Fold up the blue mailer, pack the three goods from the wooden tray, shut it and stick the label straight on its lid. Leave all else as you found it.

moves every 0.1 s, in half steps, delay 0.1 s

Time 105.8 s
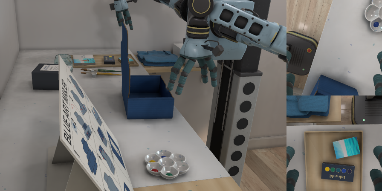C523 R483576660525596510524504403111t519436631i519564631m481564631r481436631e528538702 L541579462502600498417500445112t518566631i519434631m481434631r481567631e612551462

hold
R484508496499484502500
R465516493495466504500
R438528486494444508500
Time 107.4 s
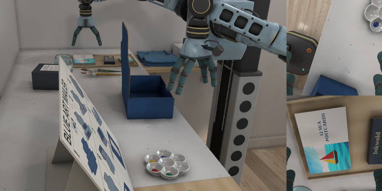C523 R434598650502600502599498515112t519434631i519566631m481566631r481433631e503533682 L541579462502600497417500445112t518566631i519434631m481434631r481567631e612551462

R489504499
R497500501
hold
R502500501500500500500
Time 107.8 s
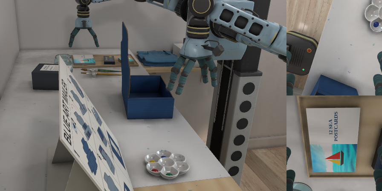C523 R432599649500600500597500524112t519434631i519566631m481566631r481433631e502534680 L541579462502600498417500445112t518566631i519434631m481434631r481567631e612551462

hold
R502498501
hold
R502506501
R502518501
R504538502
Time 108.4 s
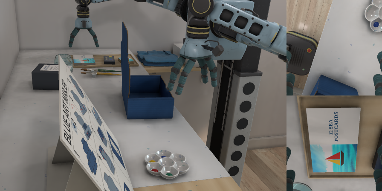C523 R432600649500600500597500524112t519434631i519566631m481566631r481433631e501535680 L541579462502600498417500445112t518566631i519434631m481434631r481567631e612551462

R506558501
R506568501
R506568501
R504554502
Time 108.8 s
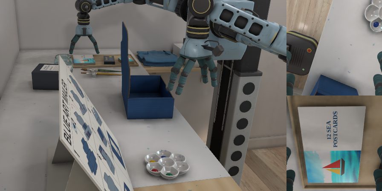C523 R432611649500600500597500524112t519434631i519566631m481566631r481433631e500539679 L541579462502600498417500445112t518566631i519434631m481434631r481567631e612551462

R504540502
R504524502
R508514502
R510508503
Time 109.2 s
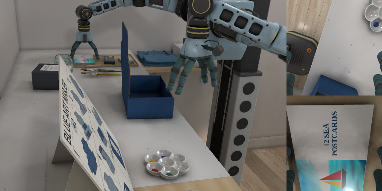C523 R432616649500600500597500524112t519434631i519566631m481566631r481433631e500540679 L541579462502600498417500445112t518566631i519434631m481434631r481567631e612551462

R510510503
R510508503
hold
R504502502
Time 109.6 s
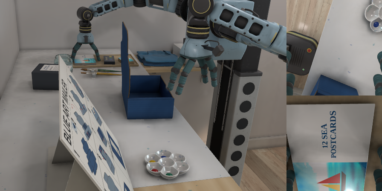C523 R434618650500600500597500524112t519433631i519566631m481566631r481433631e501541680 L541579462502600498417500445112t518566631i519434631m481434631r481567631e612551462

hold
R502500501t500501501
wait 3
Ri500495500m500495500r500506500
hold
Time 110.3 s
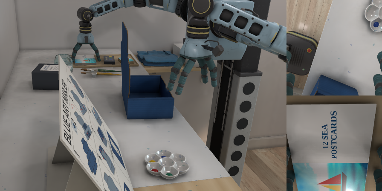C523 R434618650500600500597500524112t519434631i519566631m481566631r481434631e501541680 L541579462502600498417500445112t518566631i519434631m481434631r481567631e612551462

Ri500495500m500495500
Ri500495500m500495500r500505500
Rt500500499i500495500m500495500r500505500
Ri500495500m500495500r500505500
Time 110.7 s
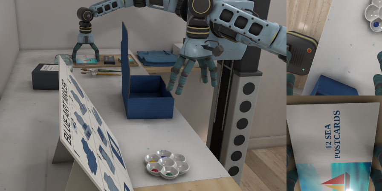C523 R434618650500600500597500524109t519434632i519559631m481560631r481440631e501541680 L541579462502600498417500445112t518566631i519434631m481434631r481567631e612551462

Rt500503500i500496501m500496501r500505501
Rt500510503i500485503m500485503r500517503
Rt500517505i500474503m500473503r500528504
Rt500518504i500470502m500470502r500533503
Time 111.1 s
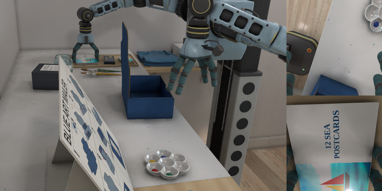C523 R434618650500600500597500524102t519438632i519557632m481557631r481440630e501541680 L541579462502600498417500445112t518566631i519434631m481434631r481567631e612551462

hold
Rt500515503m500471501
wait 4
R502484501
R502466501e503480499
R502438501e507474504
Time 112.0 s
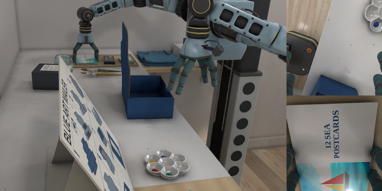C523 R434617650500600500597500524098t519441633i519555632m481556632r481442631e501540681 L541579462502600498417500445112t518566631i519434631m481434631r481567631e612551462

R503414499e511466506
R511394501
R528388503
R567412505
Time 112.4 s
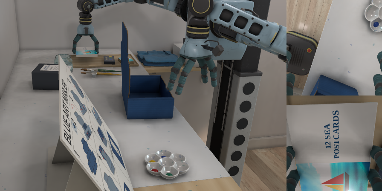C523 R434605650499600500597501524098t519441633i519555632m481556632r481442631e503536682 L541579462502600498417500445112t518566631i519434631m481434631r481567631e612551462

R609444507
R639474509
R653490509
R656496508499502497500
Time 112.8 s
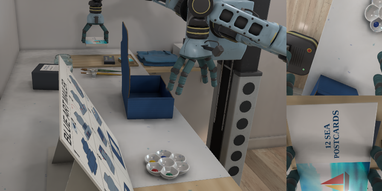C523 R449593651499600500597501524098t519441633i519555632m481556632r481442631e514535693 L541579462502600498417500445112t518566631i519434631m481434631r481567631e612551462

R655500506
R652500493
R649500473
R627498437499502497500
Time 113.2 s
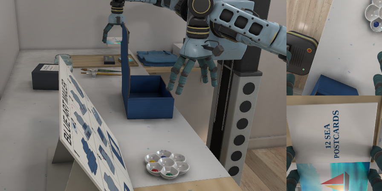C523 R475593651498600500597502523098t519441633i519555632m481556632r481442631e531545704 L541579462502600498417500445112t518566631i519434631m481434631r481567631e612551462

R601498401
R572498373500504496500
R555500359e390410443
R545498352497504496500e379394417
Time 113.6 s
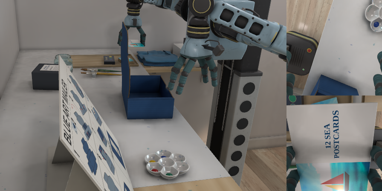C523 R493593637498600501598502522098t519441633i519555632m481556632r481442631e531545703 L541579462502600497417500445112t518566631i519434631m481434631r481567631e612551462

R542498353e382394392
R543498351496504498500e390406373
R543498351e402422355
R542498348496504498500e416438344
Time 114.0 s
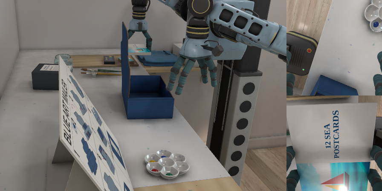C523 R500592612499600502598501520098t519441633i519555632m481556632r481442631e510527686 L541579462502600497417500445112t518566631i519434631m481434631r481567631e612551462

R542498348e432452339
R542498348495504497500e451468337
R542498348e466478339
R541498350495504497500
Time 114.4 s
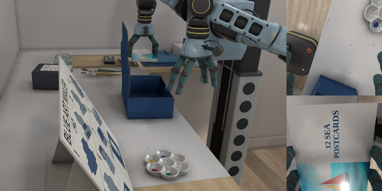C523 R506592586499600502598500518098t519441633i519555632m481556632r481442631e497517658 L541579462502600497417500445112t518566631i519434631m481434631r481567631e612551462

R541498350496504500500
R540498349
R535496349496504500500
R517498354
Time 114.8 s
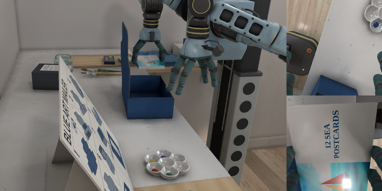C523 R513592557500600502599500516098t519441633i519555632m481556632r481442631e496516625 L541579462502600497417500445112t518566631i519434631m481434631r481567631e612551462

R496500360
R479508370496502500500
R475516383
R480520408
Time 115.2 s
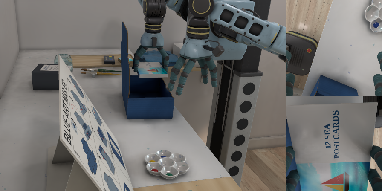C523 R513592536500600501599499514098t519441633i519555632m481556632r481442631e500520609 L541579462502600497417500445112t518566631i519434631m481434631r481567631e612551462

R486518436
R493510465
hold
hold
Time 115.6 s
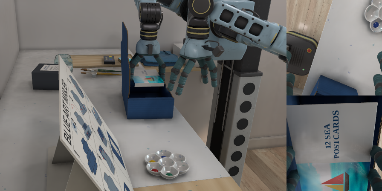C523 R509595523500600501599499514098t519441633i519555632m481556632r481442631e504527598 L541579462502600498417500445112t518566631i519434631m481434631r481567631e612551462

hold
hold
R502514501
R501532503
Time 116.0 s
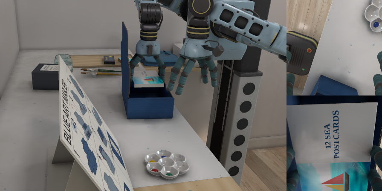C523 R509596522500600500599500514098t519441633i519555632m481556632r481442631e504527598 L541579462502600498417500445112t518566631i519434631m481434631r481567631e612551462

R501556503
R501572503
R501580503
R501580503
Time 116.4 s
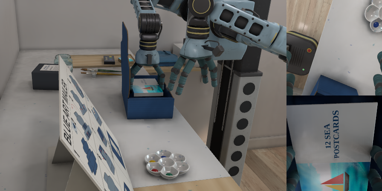C523 R509605522500600500599500514098t519441633i519555632m481556632r481442631e504530597 L541579462502600498417500445112t518566631i519434631m481434631r481567631e612551462

R501568503
R504552502
R504532502e498530495
R501518503t500513503i500471501m500470501e496526498
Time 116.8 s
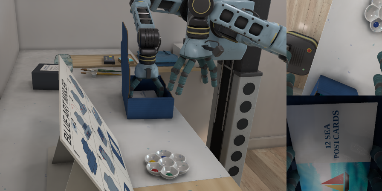C523 R509617522500600500599500514098t519441633i519555632m481556632r481442631e504538595 L541579462502600498417500445112t518566631i519434631m481434631r481567631e612551462

R501508503e497516501
Re498512499
hold
hold
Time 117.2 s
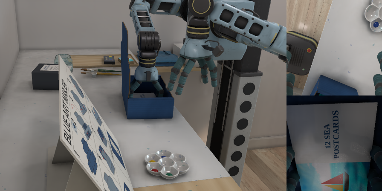C523 R509619522500600500599500514098t519440633i519554632m481555632r481442631e503540595 L541579462502600498417500445112t518566631i519434631m481434631r481567631e612551462

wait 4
R501498503
hold
hold
Rt500507502i500486502m500485502r500516503
R503498504t500499500i500499500m500499500r500499500
Rt500499500i500502500m500502500r500498500
Ri500503500m500503500r500498500
R501498503
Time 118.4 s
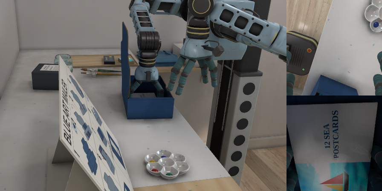C523 R509618523500600500599500514102t519438632i519556632m481557632r481439631e503540596 L541579462502600498417500445112t518566631i519434631m481434631r481567631e612551462

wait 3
Rt500501501
hold
hold
Rt500502500
hold
R501498503
R501486503
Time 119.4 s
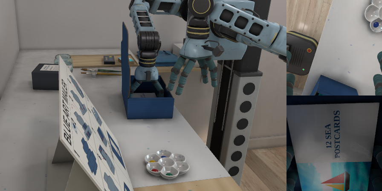C523 R509618523500600500599500514104t519439633i519559632m481560632r481438631e503540596 L541579462502600498417500445112t518566631i519434631m481434631r481567631e612551462

R501466503i500499501
R501436503m500499501
R503406504
R502392517t500498499i500505499m500505500r500497500
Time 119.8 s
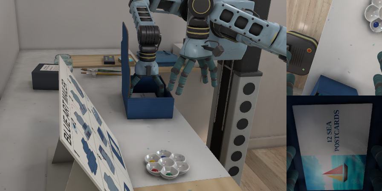C523 R509609523500600499599500514102t519440633i519558633m481559632r481438631e502535597 L541579462502600498417500445112t518566631i519434631m481434631r481567631e612551462

R503390542t500496499i500506499
R504412579t500496499i500506499m500505499r500497500
R505442617t500497499
R503470646
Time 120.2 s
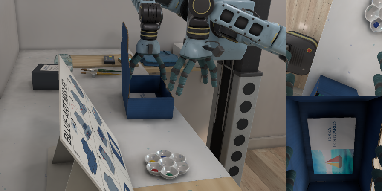C523 R510594533499600499599501514112t519435632i519565632m481564632r481435631e498525609 L541579462502600498417500445112t518566631i519434631m481434631r481567631e612551462

R498486661
R488494663
R471500661
R456504655e496498651
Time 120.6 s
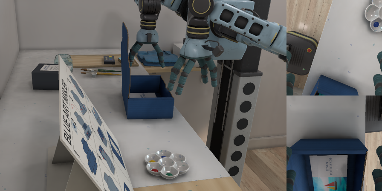C523 R508592557499600498599501514112t519435631i519565632m481565632r481434631e493521628 L541579462502600498417500445112t518566631i519434631m481434631r481567631e612551462

R442508652
R436510649
R432512649
R430512648
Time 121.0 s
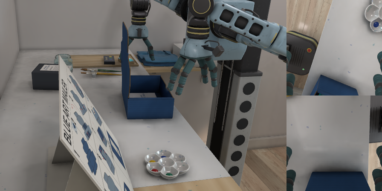C523 R498593582500600498599500514112t519435631i519565632m481565632r481434631e494522655 L541579462502600498417500445112t518566631i519434631m481434631r481567631e612551462

R431514647
R432514645e564534616
R435512640e568534603
R436512636504500502500
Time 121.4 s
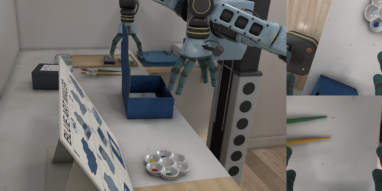C523 R485595609501600498599500514112t519435631i519565632m481565632r481434631e506530683 L541579462502600498417500445112t518566631i519434631m481434631r481567631e612551462

R437512632
R438512632
R438512632
R438512632
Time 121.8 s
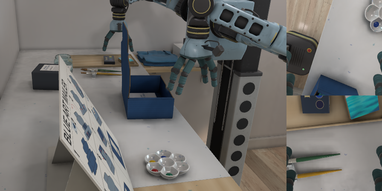C523 R474597631500600498599500514112t519435631i519565632m481565632r481434631e517538695 L541579462502600498417500445112t518566631i519434631m481434631r481567631e612551462

R440512629
R448510610
R460508585
R476506555
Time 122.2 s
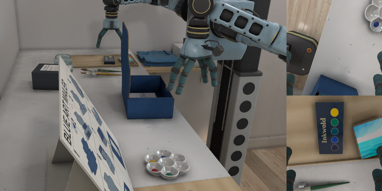C523 R465599649500600498599500514112t519435631i519565632m481565632r481434631e523542699 L541579462502600498417500445112t518566631i519434631m481434631r481567631e612551462

hold
hold
hold
hold
hold
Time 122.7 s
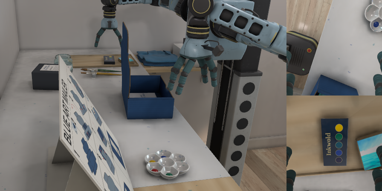C523 R463599654500600500599500514112t519435631i519565632m481565632r481434631e524543700 L541579462502600498417500445112t518566631i519434631m481434631r481567631e612551462

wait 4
R500504500t500511500i500489500m500489500r500512500
R502508501
R502516501t500510499i500490499m500490499r500511499
R502522501t500510499i500491499m500491499r500511499
R502526501t500510500i500490500m500490500r500510500
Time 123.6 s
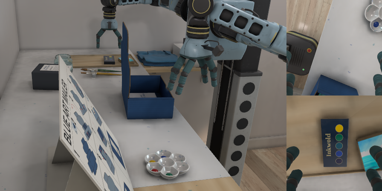C523 R463601654500600500599500514093t519446631i519555632m481554632r481446631e524543700 L541579462502600498417500445112t518566631i519434631m481434631r481567631e612551462

R504526502t500505500i500496500m500496500r500506500
R504526502t500503500i500496500m500496500r500504500
R504526500t500502500r500504500
R504526502t500510500i500486500m500486500r500515500
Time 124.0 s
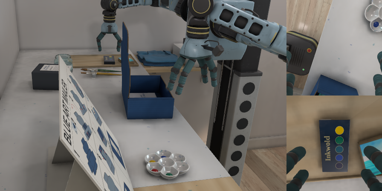C523 R463605654500600500599500514077t519454631i519548631m481547631r481454631e524544700 L541579462502600498417500445112t518566631i519434631m481434631r481567631e612551462

R502526501t500503500i500496500m500496500r500505500
R502526501t500498500i500500499m500501500r500497500
R502528501
R502534501i500503500
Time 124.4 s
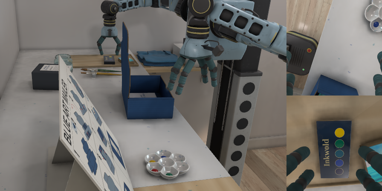C523 R463610654500600500599500514066t519459631i519541631m481541631r481461631e524544700 L541579462502600498417500445112t518566631i519434631m481434631r481567631e612551462

R502538501
R502536501
R502528501
hold
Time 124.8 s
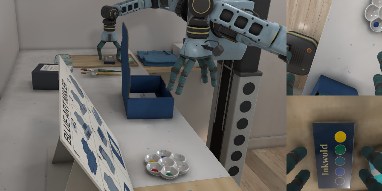C523 R463617654500600500599500514072t519456631i519544631m481544631r481456631e523545699 L541579462502600498417500445112t518566631i519434631m481434631r481567631e612551462

hold
hold
R502500501
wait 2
Rt500505500i500496500m500496500r500505500
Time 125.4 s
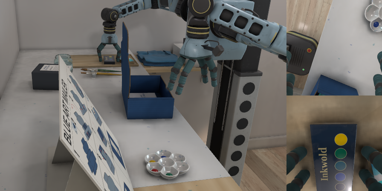C523 R463618654500600500599500514072t519456631i519544631m481544631r481456631e523545700 L541579462502600498417500445112t518566631i519434631m481434631r481567631e612551462

hold
Rt500505500i500496500m500496500r500505500
Rt500505500i500496500m500496500r500505500
Rt500505500i500495500m500496500r500505500
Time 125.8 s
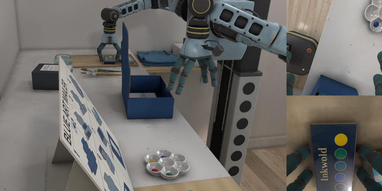C523 R463618654500600500599500514064t519461631i519541631m481541631r481460631e523545700 L541579462502600498417500445112t518566631i519434631m481434631r481567631e612551462

Rt500505500m500496500r500505500
Rt500505500i500495500m500495500r500505500
Rt500505500i500495500m500495500r500505500
Rt500505500i500495500m500495500r500505500
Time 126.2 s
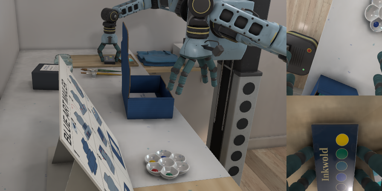C523 R463618654500600500599500514053t519467631i519536631m481536631r481466631e523545700 L541579462502600498417500445112t518566631i519434631m481434631r481567631e612551462

Rt500501500i500499500m500499500r500501500
Rt500507498i500489498m500489498r500510498
Rt500514496i500478495m500479495r500520495
Rt500519495i500471492m500471492r500528492
hold
Rt500517496
Rr500526493
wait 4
R503484499
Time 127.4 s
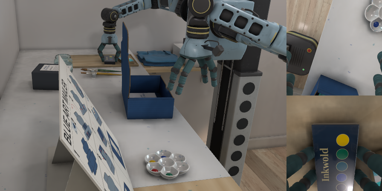C523 R463618654500600500599500514049t519469630i519534631m481534631r481469631e523545700 L541579462502600498417500445112t518566631i519434631m481434631r481567631e612551462

R503468499
R502442501
R502420501
R503400495
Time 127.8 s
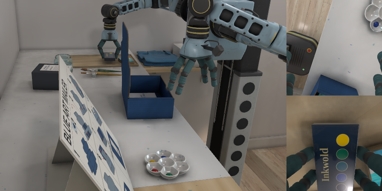C523 R463612654500600499599500514049t519469630i519534631m481534631r481469631e523545700 L541579462502600498417500445112t518566631i519434631m481434631r481567631e612551462

R505392482501504498500
R511410445501520498500e473466482
R516438404501540498500e455456470
R520466375500552500500
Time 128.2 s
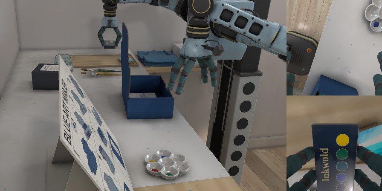C523 R464596648500600499600500508049t519469630i519534631m481534631r481469631e523542700 L541579462502600497417500445112t518566631i519434631m481434631r481567631e612551462

R522484361500558500500
R525496360498556499500
R525498364498554499500
R524500371498552499500e434462419
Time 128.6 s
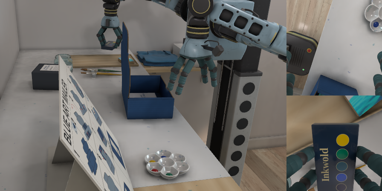C523 R467593626499600501597501475049t519469630i519534631m481534631r481469631e511534690 L541579462502600497417500445112t518566631i519434631m481434631r481567631e612551462

R521498380498548499500e443462419
R518498404497538501500e456476432
R513498432496528500500e470486449
R509500462
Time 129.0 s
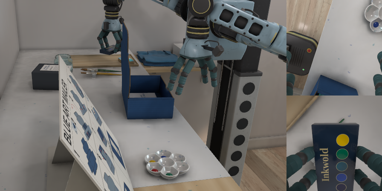C523 R470593606500600501587501450049t519469630i519534631m481534631r481469631e501528677 L541579462502600498417500445112t518566631i519434631m481434631r481567631e612551462

hold
R502500496498502499500
hold
hold
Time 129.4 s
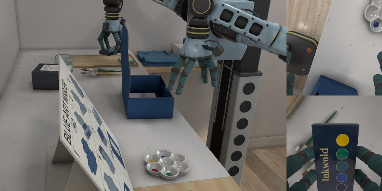C523 R471593603500600500584500446049t519469630i519534631m481534631r481469631e499528673 L541579462502600498417500445112t518566631i519434631m481434631r481567631e612551462

hold
B496501500
B484502500
B468504500
